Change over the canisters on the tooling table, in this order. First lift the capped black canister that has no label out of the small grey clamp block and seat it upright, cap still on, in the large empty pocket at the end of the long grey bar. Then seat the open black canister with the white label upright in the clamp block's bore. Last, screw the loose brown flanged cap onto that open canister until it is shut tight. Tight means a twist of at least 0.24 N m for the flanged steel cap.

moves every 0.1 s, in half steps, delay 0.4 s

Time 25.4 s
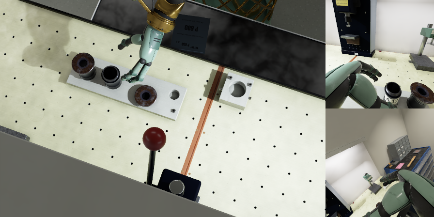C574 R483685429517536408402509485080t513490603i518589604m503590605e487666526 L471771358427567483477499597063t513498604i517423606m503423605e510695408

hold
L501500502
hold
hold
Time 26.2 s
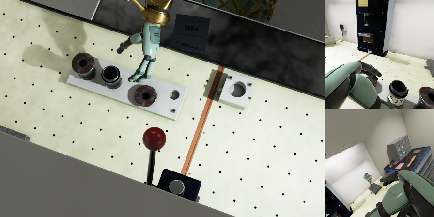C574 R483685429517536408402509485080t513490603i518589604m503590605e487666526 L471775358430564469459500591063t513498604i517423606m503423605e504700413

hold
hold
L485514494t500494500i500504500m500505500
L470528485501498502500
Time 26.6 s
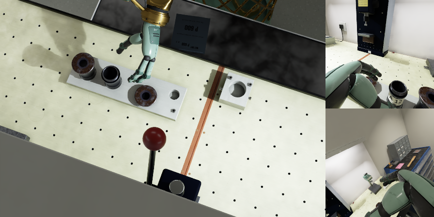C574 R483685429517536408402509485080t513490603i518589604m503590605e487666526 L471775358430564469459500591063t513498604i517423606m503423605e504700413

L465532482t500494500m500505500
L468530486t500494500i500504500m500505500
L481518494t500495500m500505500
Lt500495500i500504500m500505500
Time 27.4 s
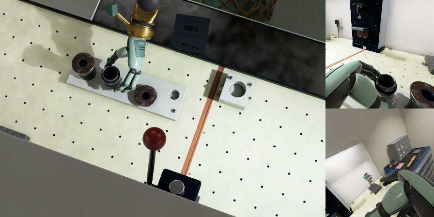C574 R482685428517536408402509485080t513490603i518589604m503590605e487666526 L462783353430564468459500591045t513489604i517429606m503432605e501710412

Li500505500m500505500
Lt500502500i500506500m501500500
Li500506500m500499500
Li500506500
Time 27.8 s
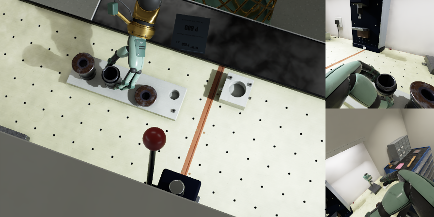C574 R483685429517536408402509485080t513490603i518589604m503590605e487666526 L462783354430564468459500591037t513487604i517435606m503438605e501710412

Lt500495500i500503499m500502499
Lt501487499i500507498m500505499
Lt501480497i500511497m500507498
Lt502480496i500513496
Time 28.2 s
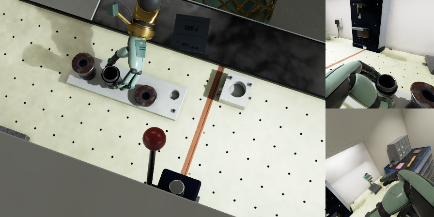C574 R483685429518536408402509485080t513490603i518589604m503590605e487666526 L463783353430564468458500591037t513489604i517440606m503438605e501710412

Lt502480495i500514496m500507498
hold
L505498503t502480496
hold
L505498503
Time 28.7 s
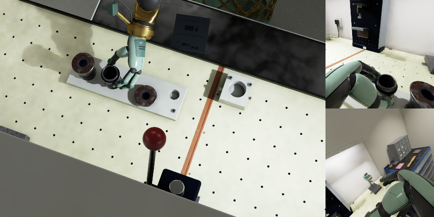C574 R483685429517536408402509485080t513490603i518589604m503590605e487666526 L462783354430564469459499591032t513486604i518441605m503441605e501710412

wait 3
L503478503
L505454503
L514434504500496500500
L529424505500490500500
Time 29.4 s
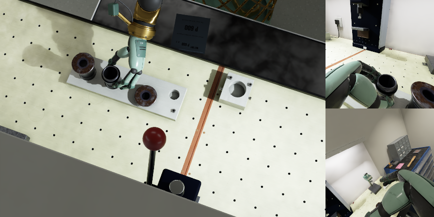C574 R483685429517536408402509485080t513490603i518589604m503590605e487666526 L463783353430564468459499591032t513486604i518441605m503441605e502710412

L564444502498482501500e513450513
L596472497498480501500e518466496
L608490495500480500500e527476478
L612496494500482500500e530484471
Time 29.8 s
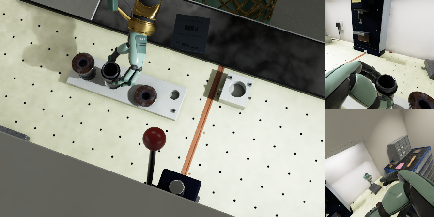C574 R483685428518536408402509485080t513490603i518589604m503590605e487666526 L465773353431564467456499590032t512486604i518441605m503441605e504698414

L612500494499482498500e533488468
L613500496499482498500e535492465
L611498499500482500500
L611498499500482500500
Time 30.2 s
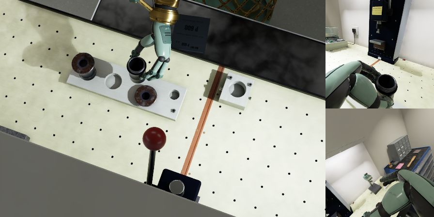C574 R483685429518536408402509485080t513490603i518589604m503590605e487666526 L485767352436564457444499583032t512486604i518441605m503441605e510691411

L611498497499482498500
L609500497497484499500
L602506497498484501500
L590514497500484500500
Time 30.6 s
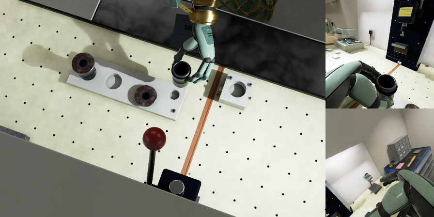C574 R483685428518536408402509485080t513490603i518589604m503590605e487666527 L510767350442564450434499575032t512486604i518441605m503441605e519688402

L552524499499488498500
L516530503499494498500
L499518504
L499504504
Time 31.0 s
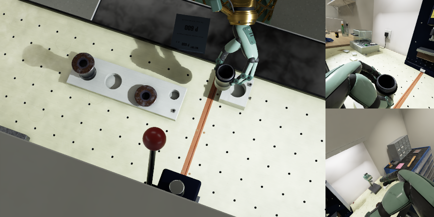C574 R483685429518536408402509485080t513490603i518589604m503590605e487666526 L530768348448564444427500568032t512486604i518441605m503441605e528689396

hold
hold
hold
L503502503502500499500
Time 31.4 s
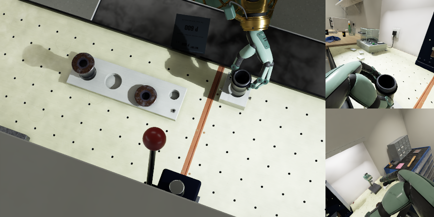C574 R483685428518536408402509485080t513490603i518589604m503590605e486666527 L537773347451564441423500564032t512486604i518441605m503441605e530695392

L501508502506500498500
L501510502506500500500
L501508504504500501500
L501508504
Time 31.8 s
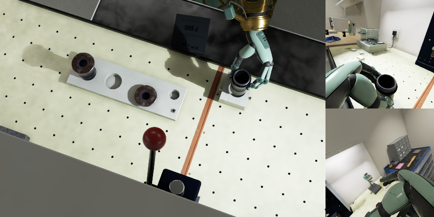C574 R483685429517536408402509485080t513490603i518589604m503590605e487666527 L537773347451564441423500564032t512486604i518441605m503441605e530695392

L501508504
L501508504
L503510503
L503498501500500500500
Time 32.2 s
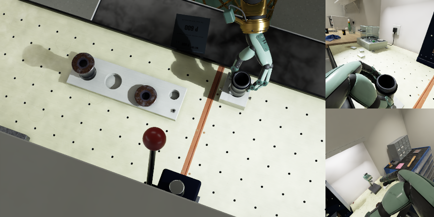C574 R483685429518536408402509485080t513490603i518589604m503590605e486666527 L537776347452567444423498564032t512486604i518441605m503441605e530696391

hold
Lt503479496i498513497m501506499
hold
hold
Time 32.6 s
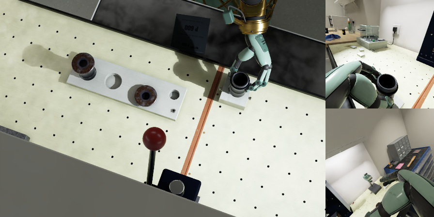C574 R483685429517536408402509485080t513490603i518589604m503590605e487666526 L537777347452567443423498564032t513487604i519441605m503442604e530697391

hold
L501498504502500499500
L501496504
L501494504
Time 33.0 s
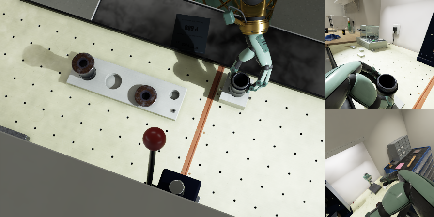C574 R483685429517536408402509485080t513490603i518589604m503590605e486666526 L537776347452567443423498564032t514487605i518441605m504442605e530697391

L501492504
hold
hold
Lt501480495i499514496
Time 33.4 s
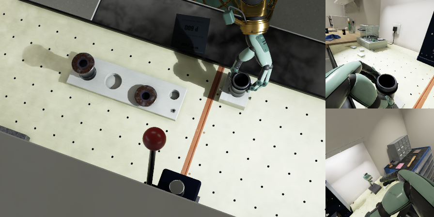C574 R483685428518536408402509485080t513490603i518589604m503590605e486666526 L537776347452568444423498564032t514486605i518441606m504441605e530696391

hold
hold
hold
L501498504
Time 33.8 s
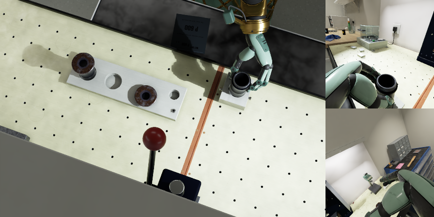C574 R483685429517536408402509485080t513490603i518589604m503590605e486666527 L537776347452568444423498564032t514486605i517441606m504441605e530695392

L499498504
hold
hold
hold
L501498504499500498500
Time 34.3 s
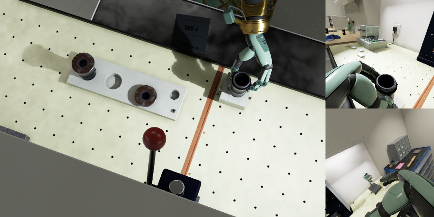C574 R483685429517536408402509485080t513490603i518589604m503590605e486666527 L537776347452568444423498564032t513486604i517441606m504441605e530695392

L501496504502500493500
L501498504501500491500t500480496m501507498
L501504504501500496500
L501508502
L503508503
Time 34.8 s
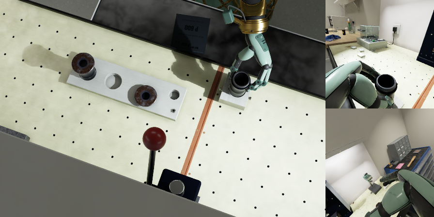C574 R483685429517536408402509485080t513490603i518589604m503590605e486666527 L537776347453568444423499564032t513486604i517441606m504441605e529695392

L503510503
L503514501
L503498501
L504494501i500511497m499505498
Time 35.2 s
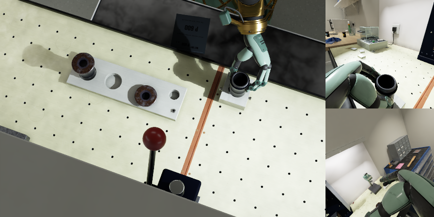C574 R483685429517536408402509485080t513490603i518589604m503590605e486666526 L537776347455570444423501564032t512487604i517441605m504442605e528696392

hold
hold
hold
hold
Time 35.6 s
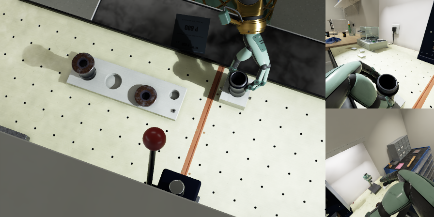C574 R483685429518536408402509485080t513490603i518589604m503590605e487666526 L537777347455570445423501564033t512487605i517442605m504442605e528696392

L501496504t502478495m500506498
L503494503
L503492503
L501490504
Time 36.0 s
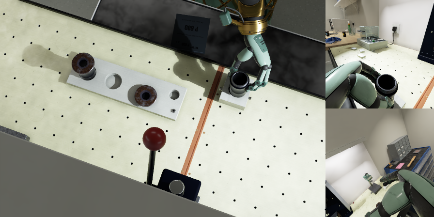C574 R483685429518536408402509485080t513490603i518589604m503590605e486666526 L537777347455570445423501564033t512487605i517442605m504442605e528696392

hold
hold
hold
hold
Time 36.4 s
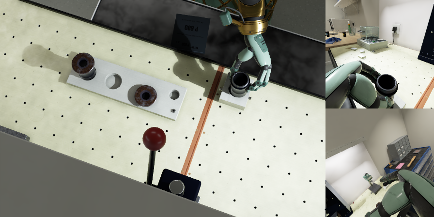C574 R483685428517536408402509485080t513490603i518589604m503590605e486666527 L537776347455570445423501564032t512487604i517441605m503442605e529695392

L501498504501500502500
L503500501506500506500
L502500499510500511500
L503502501508500510500
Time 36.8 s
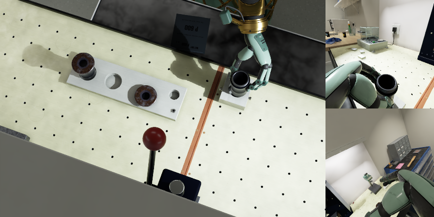C574 R483685429517536408402509485080t513490603i518589604m503590605e486666527 L537775347455570445423501564032t512487604i517441605m503442605e529695393

L503506503
L501508504
L501508504
L501498502
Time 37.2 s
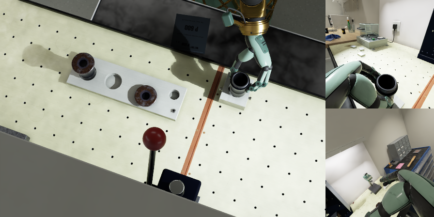C574 R483685429518536408402509485080t513490603i518589604m503590605e486666527 L537776347452570448423494564032t512487604i517441605m503441605e531693392

hold
Lt503479496i499513497
hold
hold
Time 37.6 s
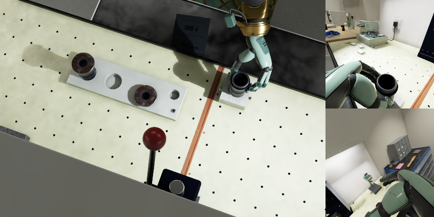C574 R483685429518536408402509485080t513490603i518589604m503590605e486666526 L537777347451570448423492564032t512487604i518441605m504442605e532694391

hold
L502494506
L501492504
L501490502
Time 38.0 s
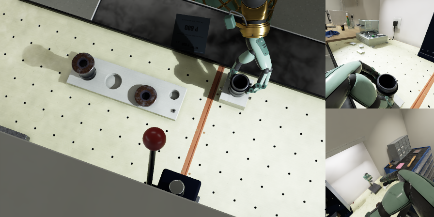C574 R483685428517536408402509485080t513490603i518589604m503590605e486666527 L537777346450570449423492564032t513486605i517441606m503441605e533694391

L501492502
L501494504
hold
hold
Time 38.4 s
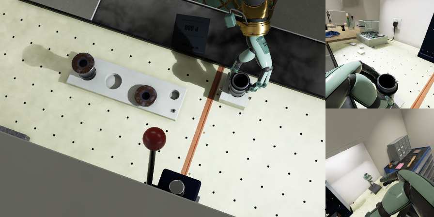C574 R483685429517536408402509485080t513490603i518589604m503590605e486666527 L537776347451570449423492564032t513486605i517441606m503441605e532693392

hold
L504500505497500499500
L504502507494500500500t501480496m501507498
L504504507494500500500
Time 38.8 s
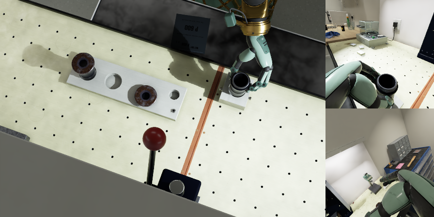C574 R483685429517536408402509485080t513490603i518589604m503590605e486666527 L537775347450570449423492564032t513486605i517441606m503441605e533692392

L504506505
L501508504
L501508504
L501510504
L501498502500500500500
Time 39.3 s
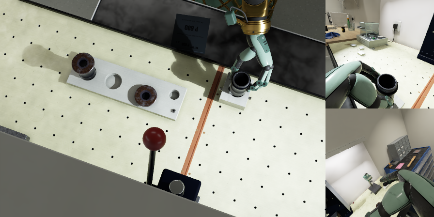C574 R483685429517536408402509485080t513490603i518589604m503590605e486666527 L537776347451569447423494564032t513486605i517441606m504441605e532694391

hold
hold
hold
hold
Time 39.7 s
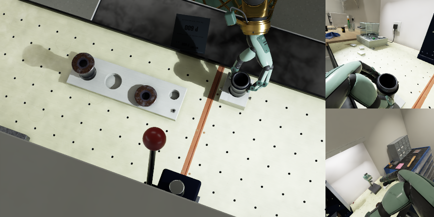C574 R483685429517536408402509485080t513490603i518589604m503590605e486666526 L537777347451568446423495564032t514487605i517441606m504442605e532695391

Lt500479495i500512497
hold
L501498504
L501494504
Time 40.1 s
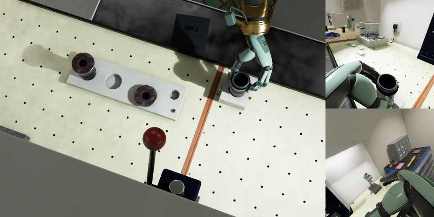C574 R483685429517536408402509485080t513490603i518589604m503590605e486666526 L537777347451568446423495564032t513487605i517441606m504442605e532695391

L503492503
L501492504500500500500
hold
hold
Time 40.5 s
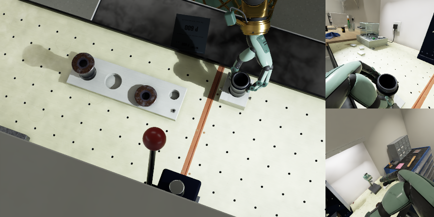C574 R483685429517536408402509485080t513490603i518589604m503590605e486666526 L537777347451568446423495564032t513487604i517441606m504442605e532695391

hold
hold
hold
L501498504503500503500t503479496
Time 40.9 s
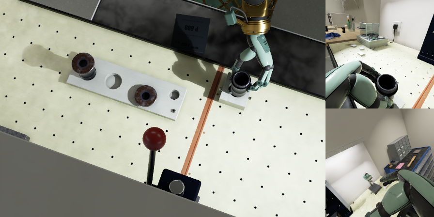C574 R483685429517536408402509485080t513490603i518589604m503590605e486666527 L537776347451569446423495564032t511486604i517441606m504441605e532694391

L499496504508500504500
L501500504505500503500
L501506502503500501500
L501508502
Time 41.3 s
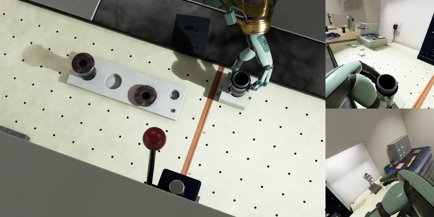C574 R483685429517536408402509485080t513490603i518589604m503590605e486666527 L537776347451569447423494564032t511486604i517441606m504441605e532694391

L501508504
L501508504
L501508504
L501508504
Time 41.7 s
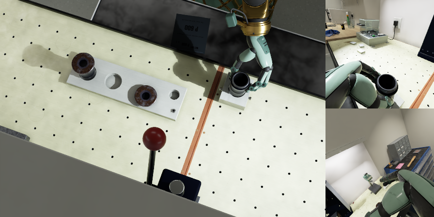C574 R483685429517536408402509485080t513490603i518589604m503590605e486666527 L537777347450570449423490563032t512486605i517441606m504441605e533693391

L501508504
L502508506
L501508504
L503508503
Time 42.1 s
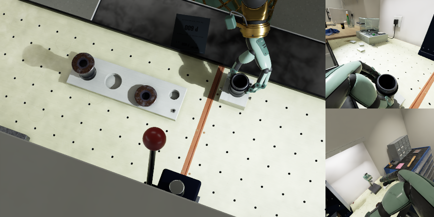C574 R483685429517536408402509485080t513490603i518589604m503590605e486666527 L537779347450570449423490563032t512486605i517441606m504441605e533696390

L503506503t504479496
L501502504
hold
hold
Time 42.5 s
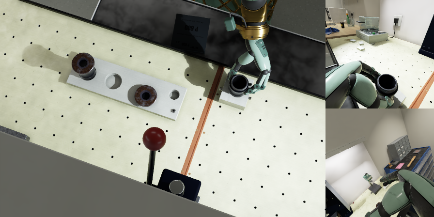C574 R483685429517536408402509485080t513490603i518589604m503590605e486666527 L537781347450570449423491563032t512486605i517441606m504441605e533698389

L501502502t501483496i500510497m500506498
Lt500493499i500504499m500502499
Lt500501500i500499500m500499500
Lt500502500i500498500m500498500
Lt500503500i500497500m500497500
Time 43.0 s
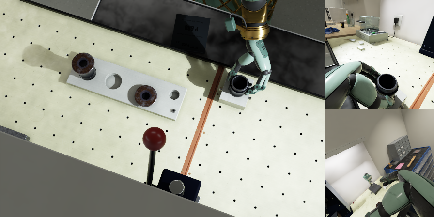C574 R483685429517536408402509485080t513490603i518589604m503590605e486666526 L537782347450570449423491563033t514487605i518441606m504442605e534699389

Lt500503500i500496500m500496500
Lt500509500i500488500m500488501
Lt499514500i500482500m500482501
Lt499510500
hold
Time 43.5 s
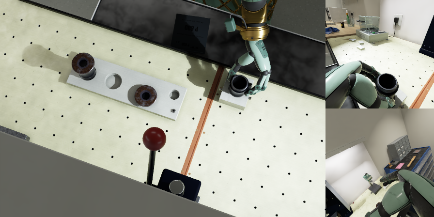C574 R483685429517536408402509485080t513490603i518589604m503590605e486666526 L537783347450570449423491563038t513490605i518439605m504439605e534699389

L502496506m499497499
L509488514
L520476523
L529462528499502498500t500499500
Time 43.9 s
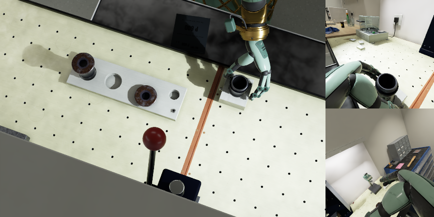C574 R483685429517536408402509485080t513490603i518589604m503590605e486666526 L537782347450570449423491563068t513502605i518421606m504421606e534699389

L528454533501504496500
L503458522503510491500
L471464508507518483500
L453478497508522478500
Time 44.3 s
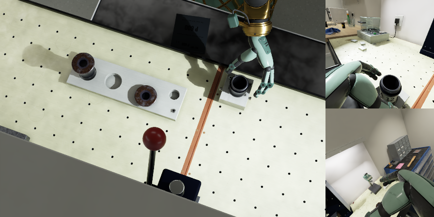C574 R483685429518536408402509485080t513490603i518589604m503590605e486666526 L539780350450570450423490563070t512503605i518420606m503420605e535696389

L444490489509524478500
L434498484509526476500
L424500481509526476500
L420500482509524478500
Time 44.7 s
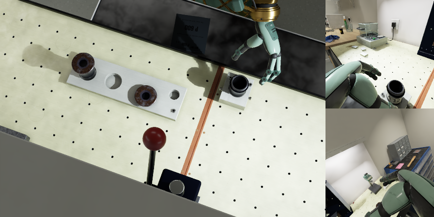C574 R483685429517536408402509485080t513490603i518589604m503590605e486666526 L538770354452577457429495571069t512502605i518419606m503420605e530686398

L419500485509524478500
L418500483509526478500
L418500483509526478500
L418500483509526476500
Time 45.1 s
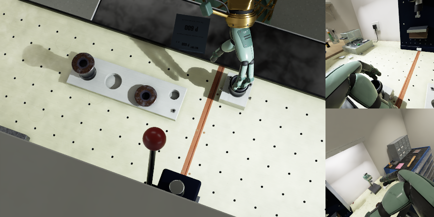C574 R482685429517536408402509485080t513490603i518589604m503590605e486666526 L525770351459586470442501582069t512502605i518419606m503420605e521685404

L418500483509526476500
L426502487509524478500
L437502487509524478500
L444508489508524480500
